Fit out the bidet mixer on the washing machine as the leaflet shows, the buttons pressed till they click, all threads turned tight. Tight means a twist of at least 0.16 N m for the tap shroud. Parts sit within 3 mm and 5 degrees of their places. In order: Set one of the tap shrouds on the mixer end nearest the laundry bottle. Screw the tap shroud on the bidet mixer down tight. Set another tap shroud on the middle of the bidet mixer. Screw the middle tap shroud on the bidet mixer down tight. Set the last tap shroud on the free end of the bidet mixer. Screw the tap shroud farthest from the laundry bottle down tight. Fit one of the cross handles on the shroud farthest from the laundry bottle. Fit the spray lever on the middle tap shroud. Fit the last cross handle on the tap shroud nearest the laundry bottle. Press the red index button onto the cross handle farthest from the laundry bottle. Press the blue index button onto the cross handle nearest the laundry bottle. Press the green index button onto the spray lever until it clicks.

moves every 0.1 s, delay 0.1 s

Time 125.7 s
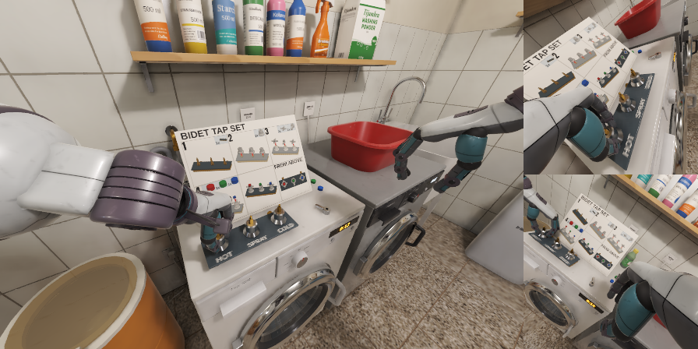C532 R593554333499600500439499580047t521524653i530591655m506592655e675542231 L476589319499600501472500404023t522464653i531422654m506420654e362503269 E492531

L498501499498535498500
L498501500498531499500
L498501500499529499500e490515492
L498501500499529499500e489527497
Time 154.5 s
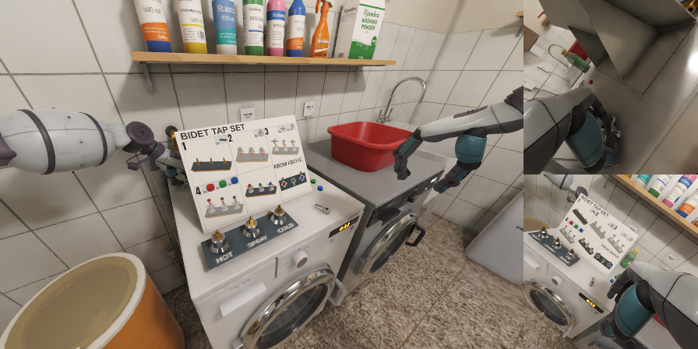C532 R593554333500600500439499580047t521524653i530591655m506592655e675542231 L425604400494597523403500474010t524464634i526422635m508446593e367523283 E492531

Lt500496497i500504497m500500497
Lt501491496i501507496m500501496
L500500500m500500496
L500492500t501491497i501508498m500500496
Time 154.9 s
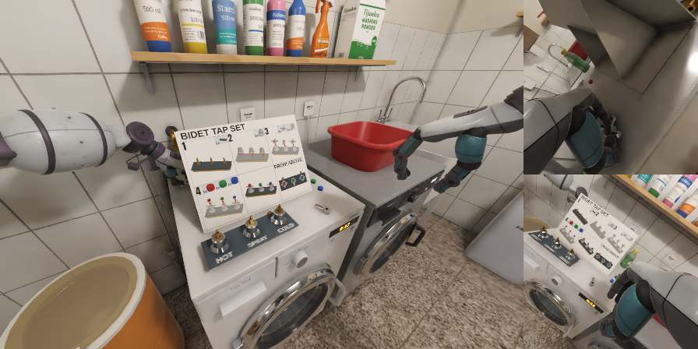C532 R593554333500600500439500580047t521524653i530591655m506592655e675542231 L425604400493597523403500474008t524463632i527424634m509446590e367523283 E492531

L500484499m500500496
L499481495t501491497i501509497m500500496
L498485489500501500500m500500496e494490491
L495489481500503500500e488492484
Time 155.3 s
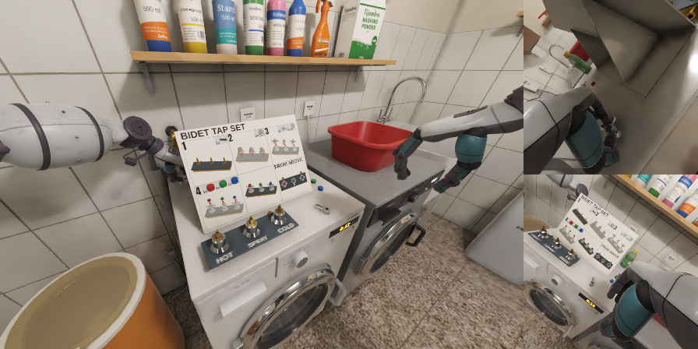C532 R593554333500600500439500580047t521524653i530591655m506592655e675542231 L425599399493597523403499475007t524463632i526424635m509446585e366521282 E492531

L492491473500504500500m500500496e483493478
L489492461500505500500e476494468
L487491450500506500500e469504460
L486490442499506500500m500499498
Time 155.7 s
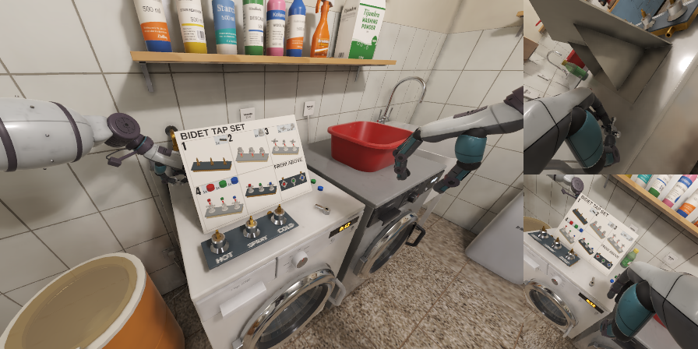C532 R593554333499600500439500580047t521524653i530591655m506592655e675542231 L422595388494597524402499480007t524463633i526424635m509446581e359518272 E492531

L487491439499507499500
L497489439499509499500e474505453
L509488440498510500500
L523486443498510500500e485508469
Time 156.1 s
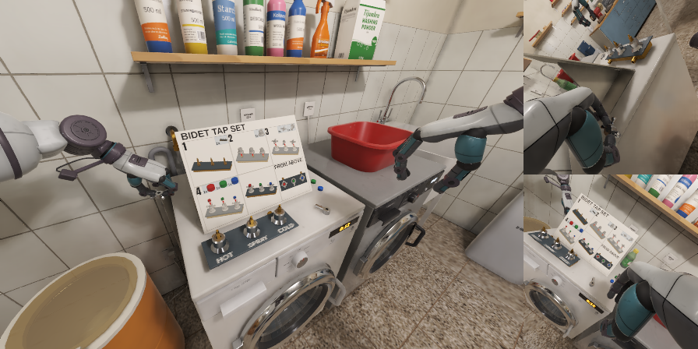C532 R594554333499600500439499580047t521524653i530591655m506592655e676542231 L418591363497597526400500490008t524463633i526424635m509445579e345521252 E492531

L531487447498511500500
L536487450498511500500
L541487454498511500500e498495493
L550488465499510499500e505490508
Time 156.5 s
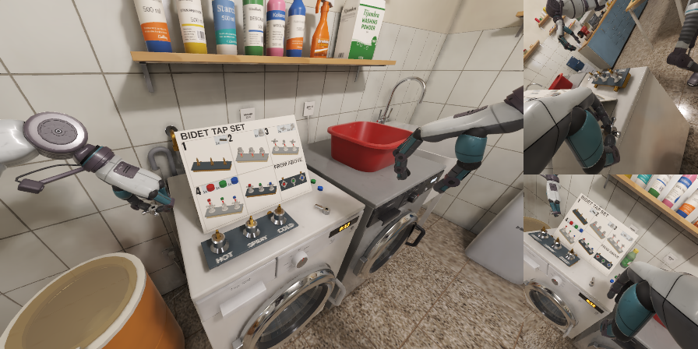C532 R593554333499600500439499580047t521524653i530591655m506592655e675542231 L430585339500597525400499506008t524463633i526424635m509445579e340523241 E492531

L557489476499509499500e512486523
L562490485499508499500e518483534
L563491489499508499500e522481539
L557492491499507499500e523484538
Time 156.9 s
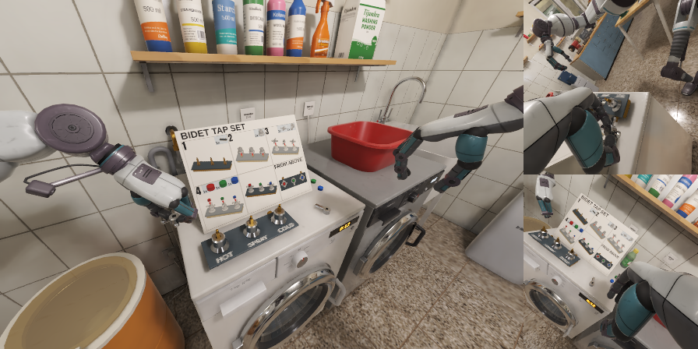C532 R593554333500600500439500580047t521524653i530591655m506592655e675542231 L453580327503597525402499519008t524463633i526424635m509445579e344517248 E492531

L548493493499505499500e522487533
L534497494500504499500e516492523
L521501497500503499500
L509501499
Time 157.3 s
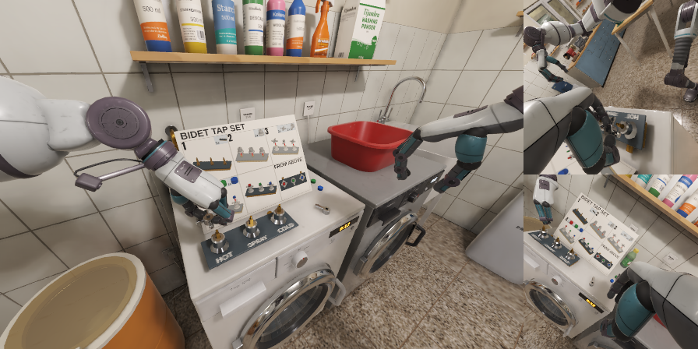C532 R593554333500600500439500580047t521524653i530591655m506592655e675542231 L473578324505597524404499527008t524463633i526424635m509445579e353511261 E492531

hold
L500499500
hold
L501501499
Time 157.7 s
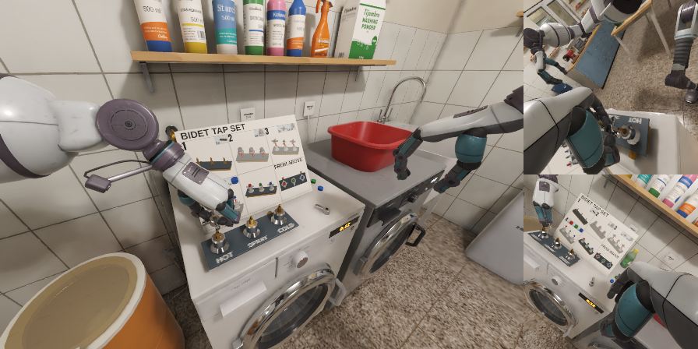C532 R593554333500600500439500580047t521524653i530591655m506592655e675542231 L475578324506597523404500528008t524463633i526424635m509445579e354511263 E492531

L502505496500498500500
L502508493500496500500
L502509494
L501510496500498500500
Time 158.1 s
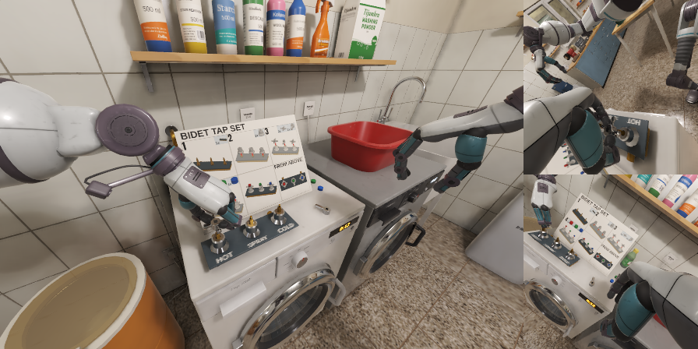C532 R593554333500600500439500580047t521524653i530591655m506592655e675542231 L476580322506597523403500525008t524463633i526424635m509445579e354511263 E492531

L500511499500499500500
L500511500e500501501
L500511500
L500510500
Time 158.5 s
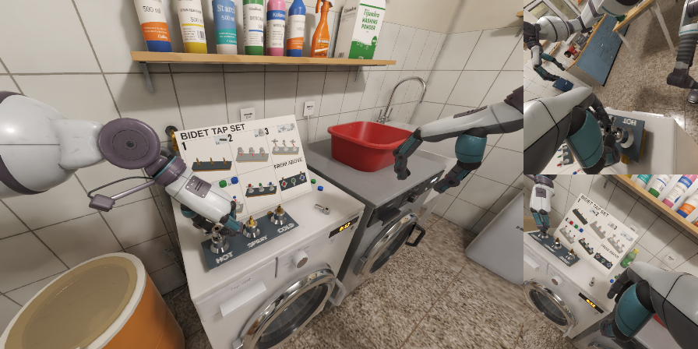C532 R593554333500600500439500580047t521524653i530591655m506592655e675542231 L476585321505597523403500523008t524463633i526424635m509445579e354512263 E492531

L500510499
L500510499
hold
hold
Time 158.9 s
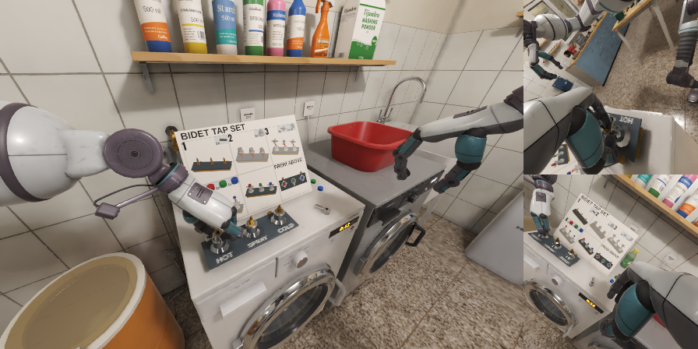C532 R593554333500600500439500580047t521524653i530591655m506592655e675542231 L476588321506597524403500523008t524463632i527425634m509445579e354514264 E492531

hold
L499506499t502493499i501506498
Lt500498499i500502499
Lt500501500i500500501
L500505500i500500501
Lt501502500i500500501
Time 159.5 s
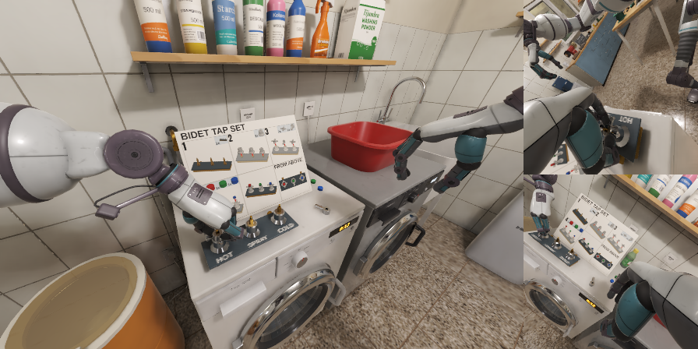C532 R593554333500600500439499580047t521524653i530591655m506592655e675542231 L476589321506597523403500523009t523464632i527423634m509445579e354514264 E492531

Li500499500
L499504500t500503500i499497500
Lt501507501i499491501m500501504
Lt501509500i498486501m500501508
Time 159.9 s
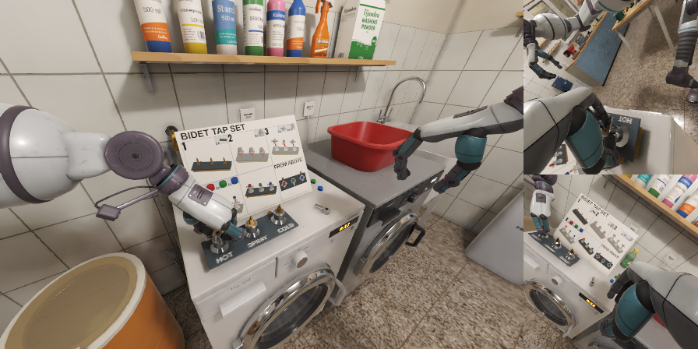C532 R593554333500600500439499580047t521524653i530591655m506592655e675542231 L476589321505597523403500523013t523467632i526421634m509445579e354514264 E492531

Lt500509502i498487501m500502509
Lt500504501i499494501m500500508
Li500499500m500499506
Lm500499504
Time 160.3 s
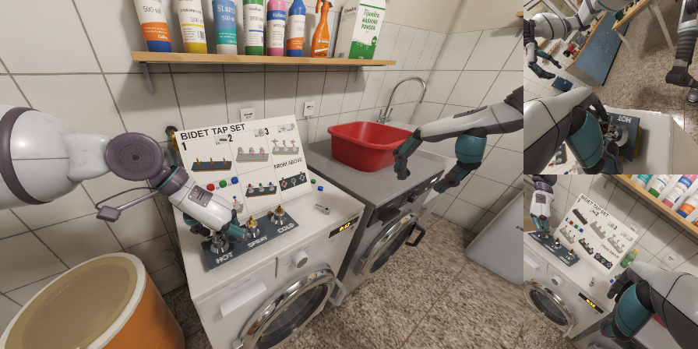C532 R593554333500600500439499580047t521524653i530591655m506592655e675542231 L476590321505597523403500524028t524476634i524408635m509446590e354515264 E492531

hold
L500498500
L500491500
L500484500e501491497
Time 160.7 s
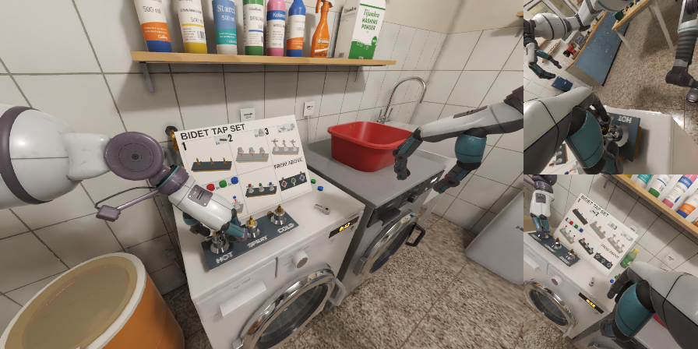C532 R593554333500600500439500580047t521524653i530591655m506592655e675542231 L476589321505597523403500524028t524476633i525408635m509446592e354514264 E492531

L498480500500499500500e500489494
L496478500499497500500
L490479500496493501500e495499491
L484480501492489501500e492506490
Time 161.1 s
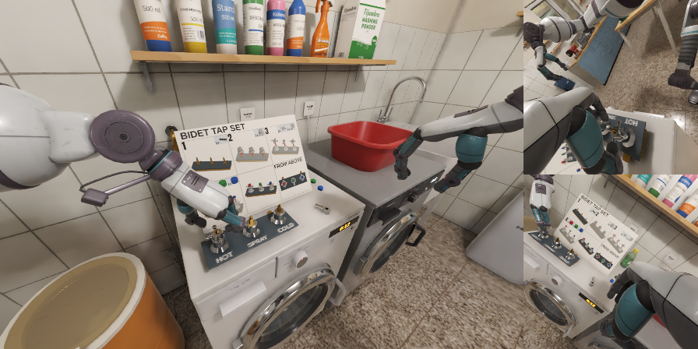C532 R593554333499600500439499580047t521524653i530591655m506592655e675542231 L475580321504597523402500520028t524476633i525408635m509446592e353511261 E492531

L477478502489485501500e488511486
L470474502488481501500e487507480
L462469501489476500500e483510471
L458466501491473499500e480516466
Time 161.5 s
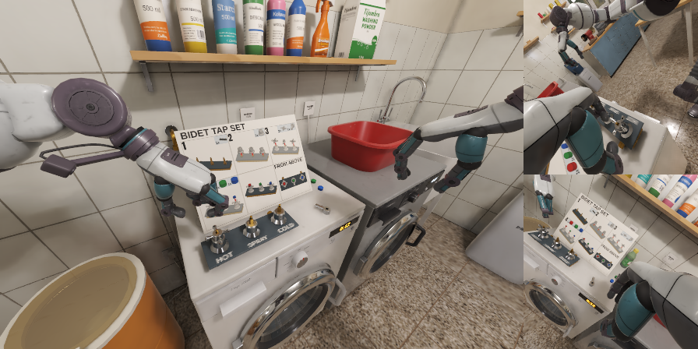C532 R593554333499600500439499580047t521524653i530591655m506592655e675542231 L464570321499600508400500496028t524476633i525408635m509446593e349514255 E492531

L458469501494474499500e482515466
L463473501497477500500e486509469
L473480501499483500500e490509477
L483486500500489501500e494506486
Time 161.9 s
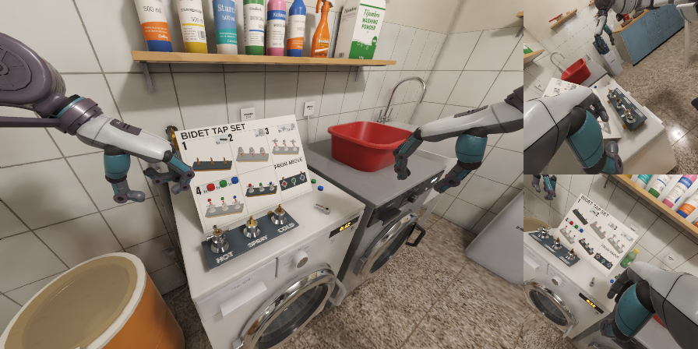C532 R593554333500600500439499580047t521524653i530591655m506592655e675542231 L447557321500600500408500460028t524476633i525408635m509446593e341519240 E492531

L492494500501495501500
L498498500
hold
hold
Rt500499500i500502500m500499499
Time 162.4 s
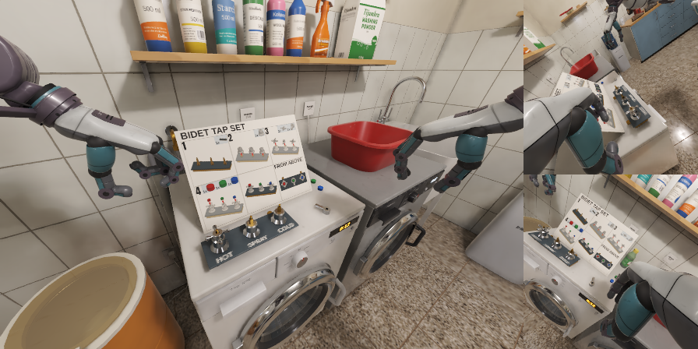C532 R593554333500600500439500580047t521524653i530591655m506592655e675542231 L444554321500600501411500454028t524476633i525408635m509446593e339521236 E492531

Rt500491502i498511502m500488493
Rt500478502i495525502m501473475
Rt501470499i494528499m502467454
Rt501475498i494524496m502478450
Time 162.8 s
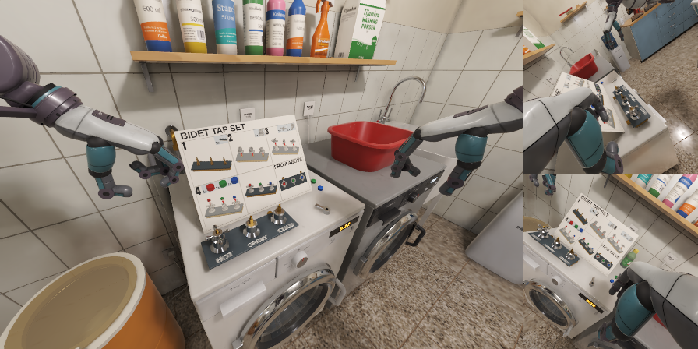C532 R593554333500600500439500580061t521509655i526611657m507569636e675542231 L444554321500600501411500454028t524476633i525408635m509446593e339521236 E492531

Rt500483497m501492469
Rt500491498m501499487
Rm500500496
Ri500501500
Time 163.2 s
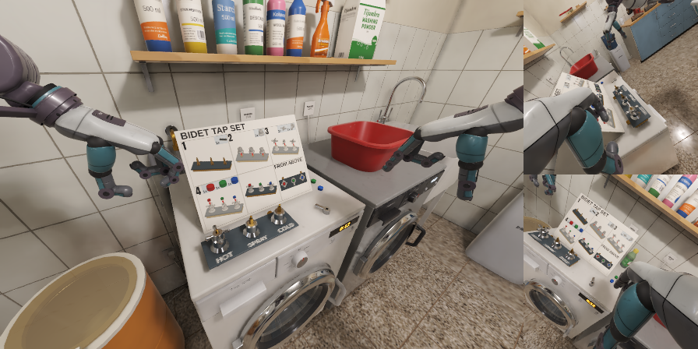C532 R593554333500600500439500580085t521486652i522629653m508555594e675542231 L444554321499600501411500454028t524476633i525408635m509446593e339521236 E492531

hold
hold
R495506503500506500500t500507501i500498500
R489512508500512500500t500510501i500496501
R480521513499520499500t500512501i500494501
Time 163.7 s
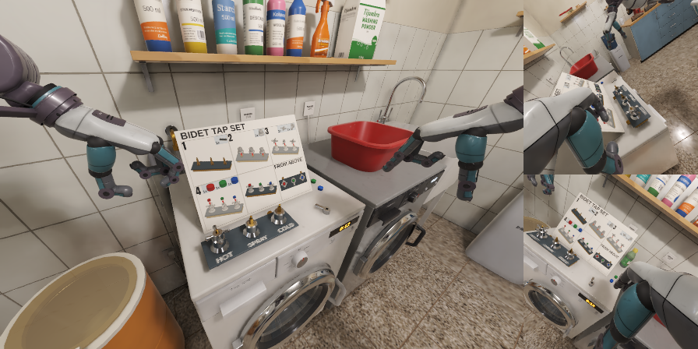C532 R593555334499600500442499582083t522488652i522627654m508555593e675542232 L444554321499600501411500454028t524476633i525408635m509446593e339521236 E492531

R474528517500528499500t500511500i500495500
R470533520501533499500t500510500i500494499
R468536522501535500500t500510500i500496498
R466537522501536500500t500509499
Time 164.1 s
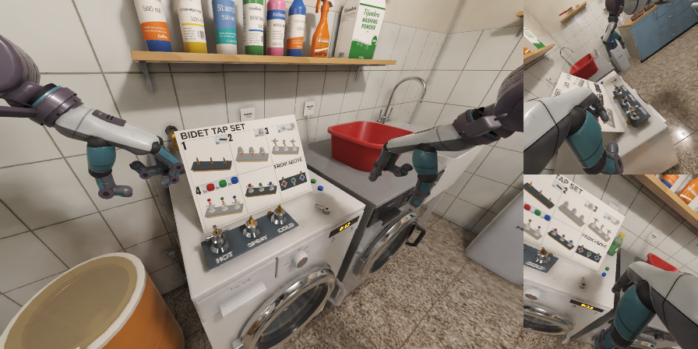C532 R583566341500600499476501597061t522503653i522615657m508555593e673539242 L444554321499600501411500454028t524476633i525408635m509446593e339521236 E492531

R465537523501537499500t500510494i499496499
R465537523501537498500t502512486i500493500
R466537523500537498500t502510483i500490496e457490578
R471532519500531498500t502506487i501490490e458492566
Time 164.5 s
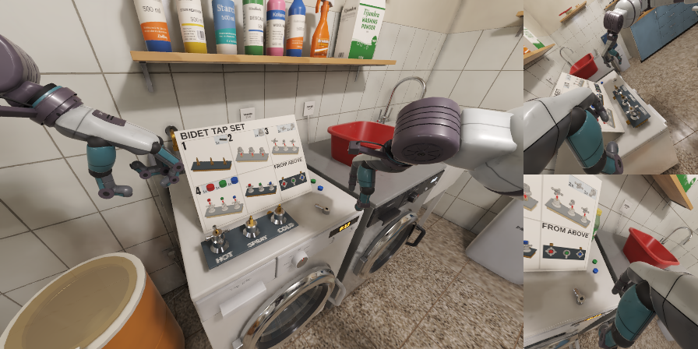C532 R568581350499600499530501595044t522518647i521608655m508555593e663533269 L444554321499600501411500454028t524476633i525408635m509446593e339521236 E492531

R478526514501523498500t501506493i502491485
R487520508501514499500i503492485
R495517503500507499500t500502499i502494493
R499511500t500505499i500497501m500500498
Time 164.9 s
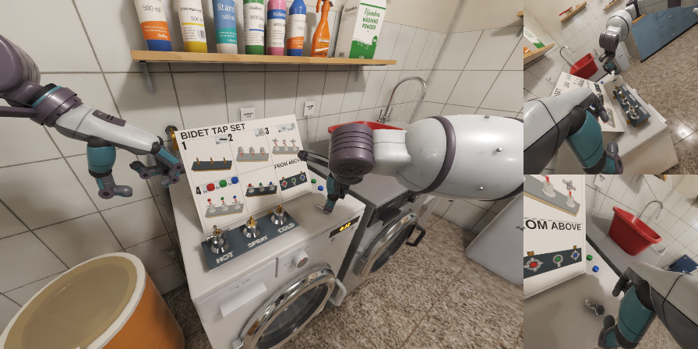C532 R559593357499600500561501579028t525526633i524594639m508555593e649532290 L444555321499600501411500454028t524476633i525408635m509446593e339521236 E492531

R500505500t500497500i500500498m501500500
Rt499500500i500498497
Rt500499500m500500501
Rt500503500
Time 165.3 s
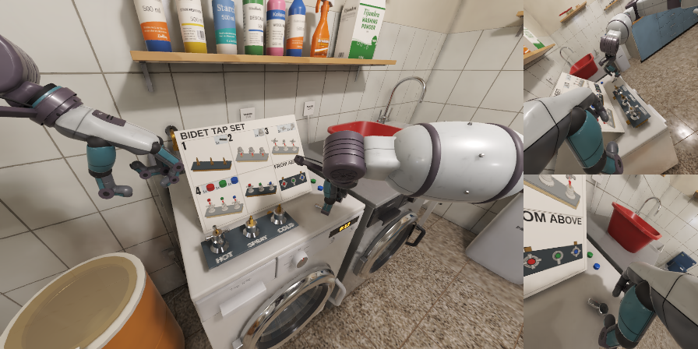C532 R558596357500600500563500578025t524527633i525590635m509555593e647534292 L444555321499600501411500454028t524476633i525408635m509446593e339521236 E492531

R499504501501502500500t500499500
R497511503501505500500t500499500
R497515503500506500500t500499500i500499500
R498515502
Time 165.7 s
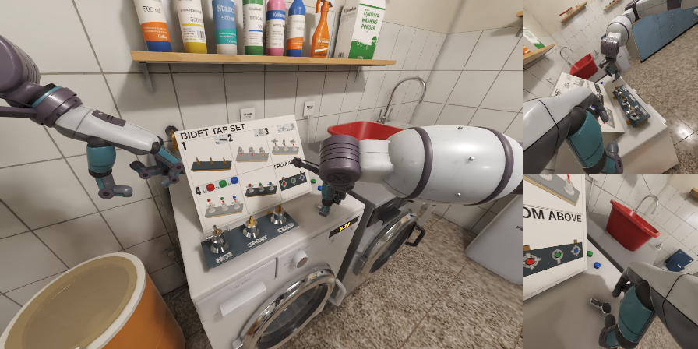C532 R558599358500600500566500575025t524527633i525589635m508555593e646535294 L444554321499600501411500454028t524476633i525408635m509446593e339521236 E492531

R499513501500502500500e498501503
R500510500
R500506500
hold
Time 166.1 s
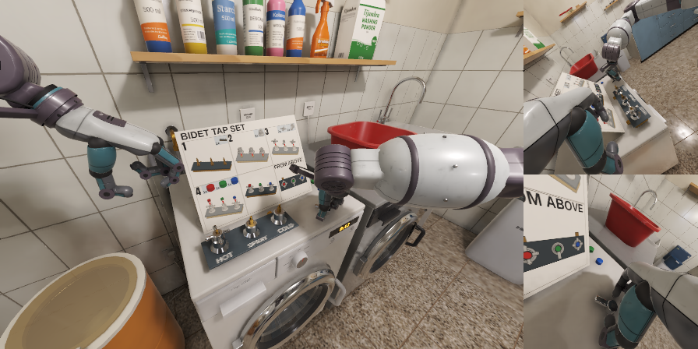C532 R557604358500600500568500573024t524527633i525588635m508555593e645536296 L444555321499600501411500454028t524476633i525408635m509446593e339521236 E492531

hold
hold
Rt500504500i500496500
hold
Rt500504500i501496500
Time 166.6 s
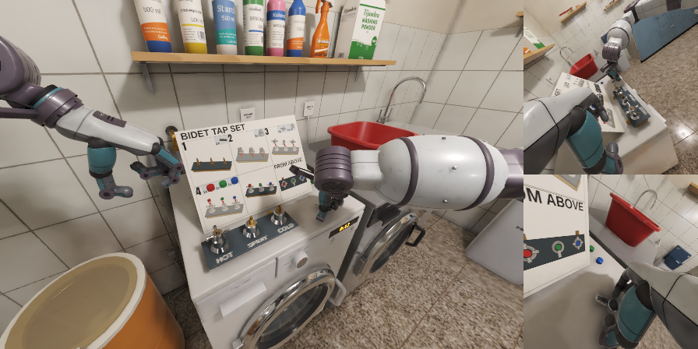C532 R557605358500600500568500573021t524529633i525586635m508555593e645536296 L444555321500600501411500454028t524476633i525408635m509446593e339521236 E492531

Rt500503500i501496500
Ri500496500
Rt500502500i500496500
Rt500503500i500496500
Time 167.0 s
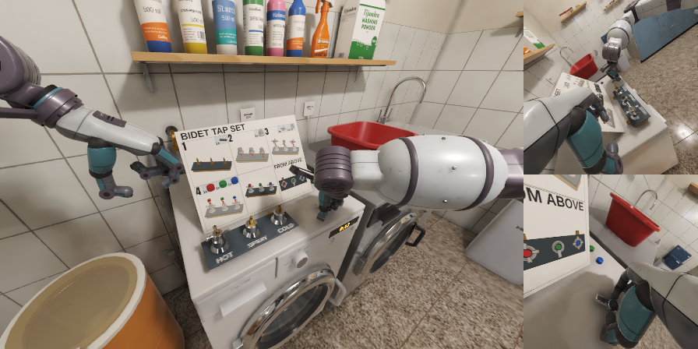C532 R557605358500600500568500573015t524533633i526581635m508555593e645536296 L444555321500600501411500454028t524476633i525408635m509446593e339521236 E492531

Rt500503500i501496500
Rt500503500i501496501
Rt500503500i501496501
Rt500501499i500498499m500500499
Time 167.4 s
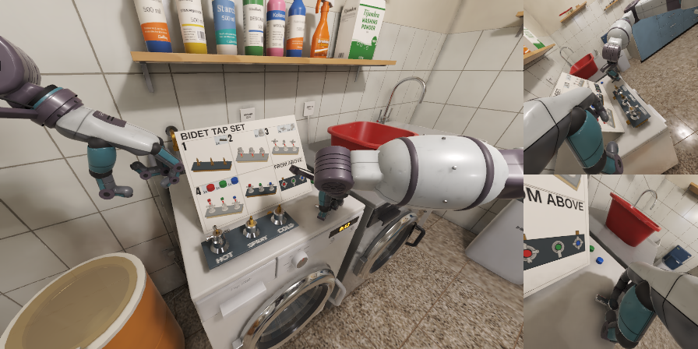C532 R557605358500600500568500573010t524536633i527577635m508555593e645537296 L444555321500600501411500454028t524476633i525408635m509446593e339521236 E492531

Rt500505497i500495497m500499496
Rt501509496i501491495
Rt501510496m500500496
R500493500t502511497i502490496m500500496
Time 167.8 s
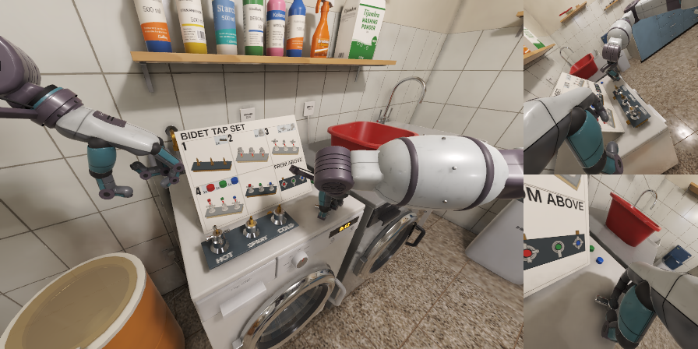C532 R557605358500600500568500573008t524537632i527576634m508554589e645537296 L444555321500600501411500454028t524476633i525408635m509446593e339521236 E492531

R500484500m500500496
R497481501500496501500m500500496
R492484502499492500500m500500496
R485487505500486500500m500500496
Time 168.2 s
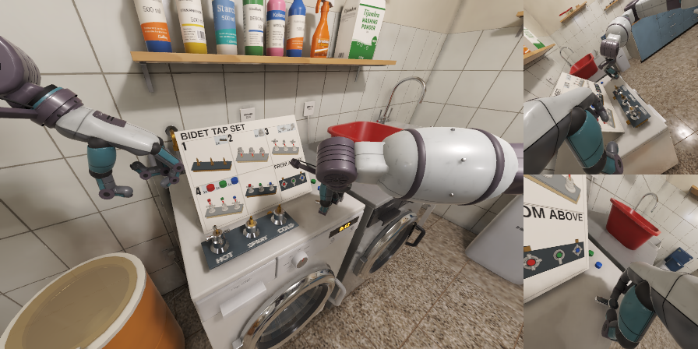C532 R557599359499600500565500576007t524538633i527576635m508554584e645535295 L444555321500600501411500454028t524476633i525408635m509446593e339521236 E492531

R479490507500479500500e501493499
R470491510500469501500m500501497e501494498
R461489512500460501500e501497499
R456488510500454501500e501498499
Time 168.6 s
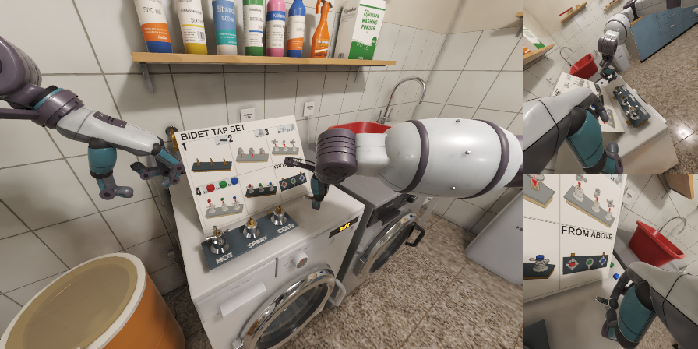C532 R546594362500600499534501594007t524538633i527576635m508555580e645533295 L444555321499600501411500454028t524476633i525408635m509446593e339521236 E492531

R455488507500451502500e502499498
R457486501501451503500e501498498
R460487493501452503500e501499499
R463487490500453503500e497499503
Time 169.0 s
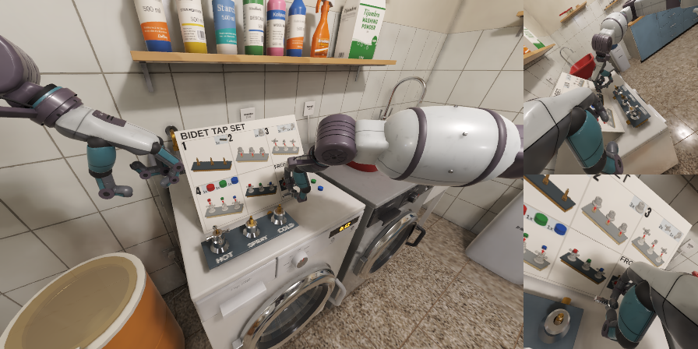C532 R527589364502600499464501593008t524538633i527576635m508555579e644531296 L444555321499600501411500454028t524476633i525408635m509446593e339521236 E492531

R466488489500456503500e493501507
R467489489500458503500e489500511
R468489485499457502500
R468488480499456502500
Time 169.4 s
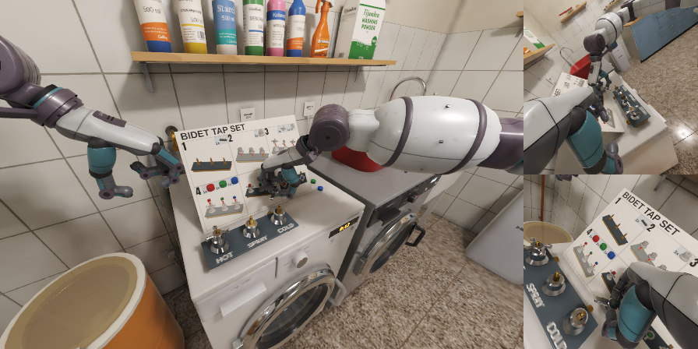C532 R512585359501600501415500552008t524538633i527576635m508555579e640531300 L444555321499600501411500454028t524476633i525408635m509446593e339522236 E492531

R469489472499454502500 L500501500
R469488465499452501500e471509525
R472489464498455501500e467507526
R476490467498460501500e465507525
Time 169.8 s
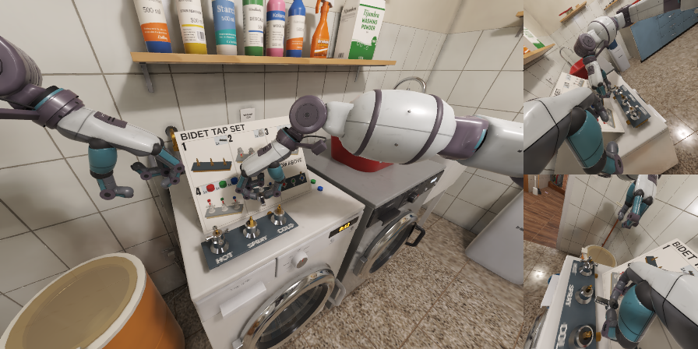C532 R499579346500600501401500487008t524538633i527576635m508555579e630533309 L444555321499600501411500454028t524476633i525408635m509446593e339521236 E492531

R483494475498471500500e472506519
R489498485499482500500e482505512
R495501493499491500500e491503506
hold
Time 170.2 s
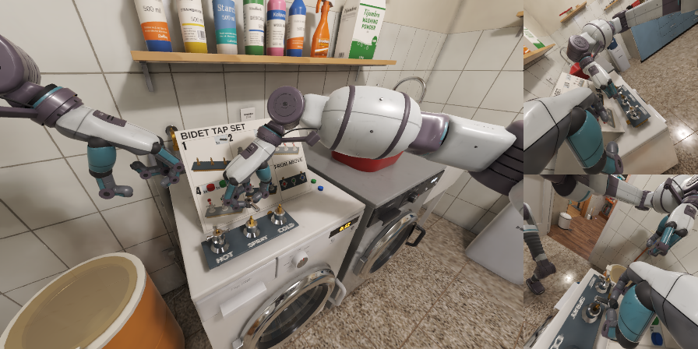C532 R493577337499600501412500452008t524538633i527576635m508555579e619535317 L444555321499600501411500454028t524476633i525408635m509446593e339521236 E492531

hold
hold
R502504495499506499500
R503507491499511499500
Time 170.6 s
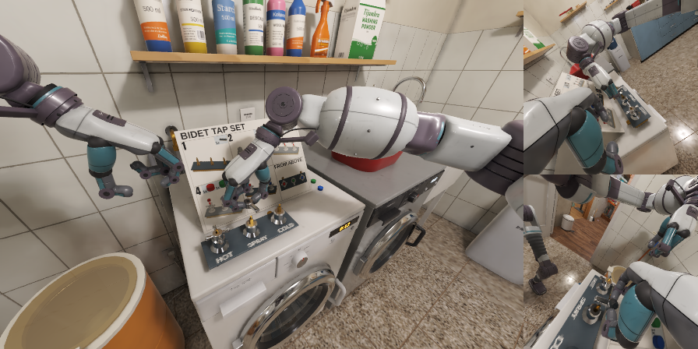C532 R493577337499600500413499452008t524538633i527576635m508555579e618536317 L444555321499600501411500454028t524476633i525408635m509446593e339521236 E492531

R504508490500512499500
R504508492500510500500
R502509496500506501500
R501510499
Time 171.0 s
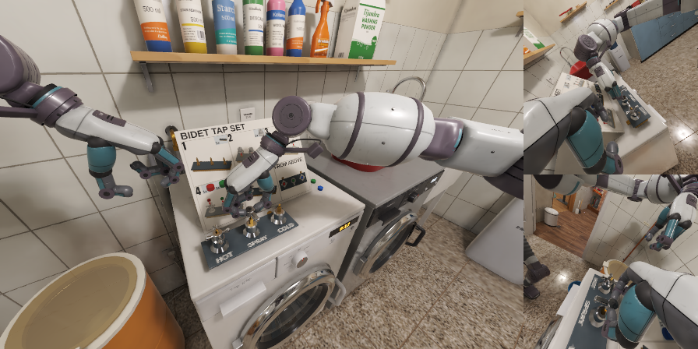C532 R494581333500600499406500466008t524538633i527576635m508555579e623536314 L444555321500600501411500454028t524476633i525408635m509446593e339521236 E492531

R500510500e501500499
R500510500e502501499
R500509500
R500510500
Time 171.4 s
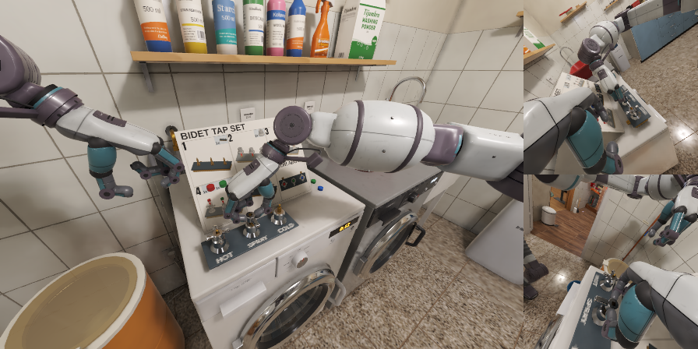C532 R494586333500600499406500467008t524538633i527575635m508555579e624537313 L444555321500600501411500454028t524476633i525408635m509446593e339521236 E492531

R500509500
R500509499
R500506499
hold
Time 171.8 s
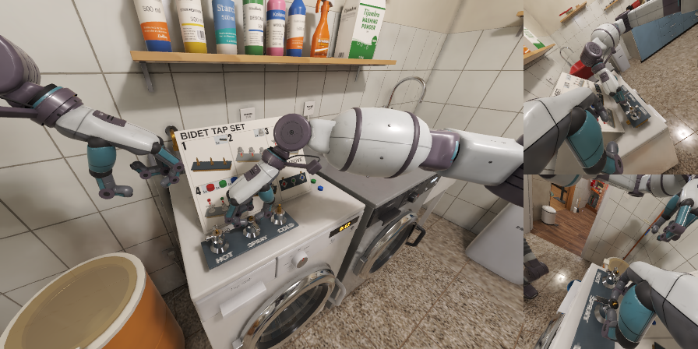C532 R494589333500600499406499467008t524538633i527575635m508555579e625539313 L444555321499600501411500454028t524476633i525408635m509446593e339521236 E492531

hold
Rt502508498i501492497
Rt500503499i500497499
Rt500499500i500501500
hold
Rt500499500i500501500
Rt500499500i500501500
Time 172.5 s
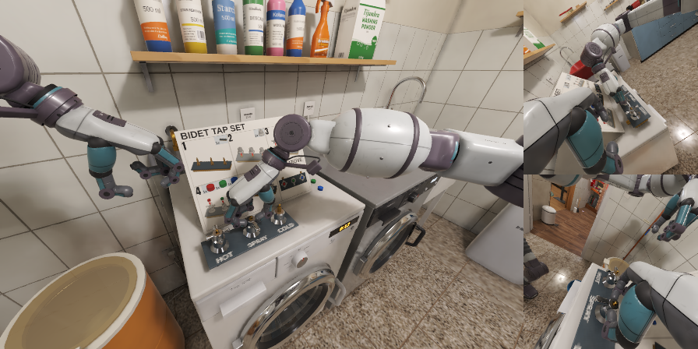C532 R494589333500600499406499467010t524536633i527577635m508555579e625539313 L444555321499600501411500454028t524476633i525408635m509446593e339521236 E492531

Rt500497500i500503500
Rt500492502i499508500m500499504
Rt501490501i499511500m500500507
Rt500492500i498510500m500500507
Rt500497499m500500508
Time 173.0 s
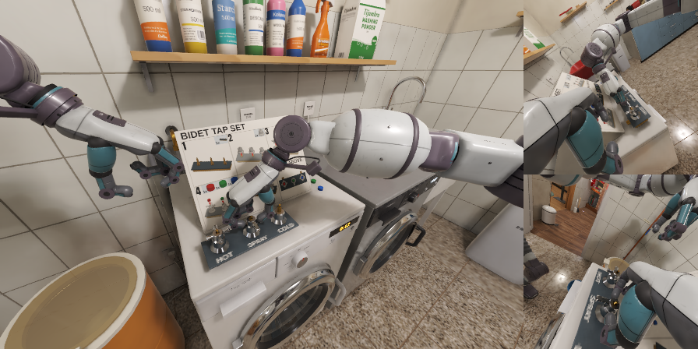C532 R494589333500600499406500467021t524528634i526585635m508554583e625539313 L444555321500600501411500454028t524476633i525408635m509446593e339521236 E492531

Rm500500506
Rm500500505
hold
R500498500
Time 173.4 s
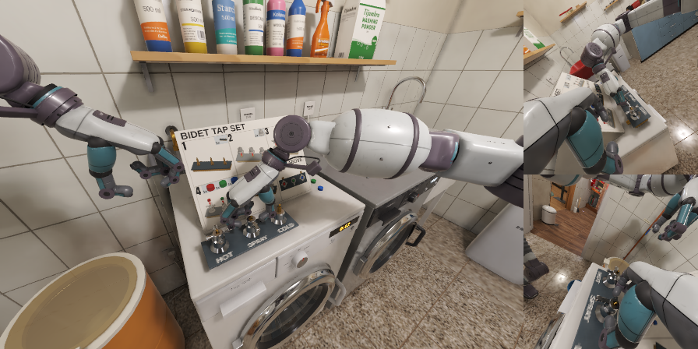C532 R494589333500600499406500467027t524525633i525591635m508555592e625539313 L444555321500600501411500454028t524476633i525408635m509446593e339521236 E492531

R500490500
R500482500
R503480500500501500500e502489498
R507481501500502500500e506488495
